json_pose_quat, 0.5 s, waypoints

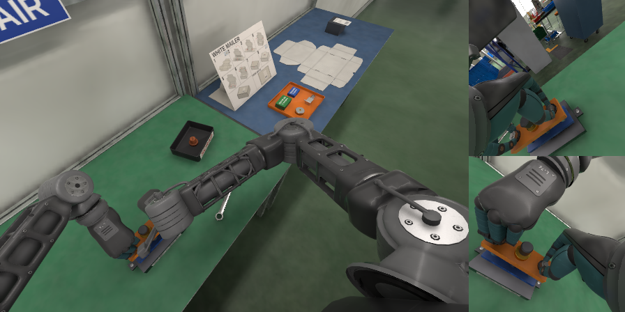R 486 -56 118, 1 -1 -100, 100 2 1, 4, tips 15 33 125, 16 59 125, 7 45 63, -10 43 56. L 484 53 118, 0 -1 -100, 100 -8 0, 4, tips 17 -33 124, 16 -60 125, 7 -45 63, -10 -42 56. Base. Camera 204 -55 701, 35 -43 -83, -78 -63 0
{"right": {"position": [0.486, -0.056, 0.118], "rotation": [0.006, 0.700, 0.714, 0.001], "gripper": 0.004, "thumb": [0.015, 0.033, 0.125], "index": [0.016, 0.059, 0.125], "middle": [0.007, 0.045, 0.063], "ring": [-0.010, 0.043, 0.056]}, "left": {"position": [0.484, 0.053, 0.118], "rotation": [0.003, 0.734, 0.679, -0.005], "gripper": 0.004, "thumb": [0.017, -0.033, 0.124], "index": [0.016, -0.060, 0.125], "middle": [0.007, -0.045, 0.063], "ring": [-0.010, -0.042, 0.056]}, "base": [0.000, 0.000, 0.000]}

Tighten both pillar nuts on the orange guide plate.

{"right": {"position": [0.486, -0.055, 0.117], "rotation": [0.006, 0.541, 0.841, -0.002], "gripper": 0.010, "thumb": [0.015, 0.029, 0.125], "index": [0.016, 0.064, 0.125]}, "left": {"position": [0.484, 0.053, 0.117], "rotation": [0.004, 0.584, 0.812, -0.002], "gripper": 0.011, "thumb": [0.017, -0.028, 0.125], "index": [0.016, -0.064, 0.126]}}
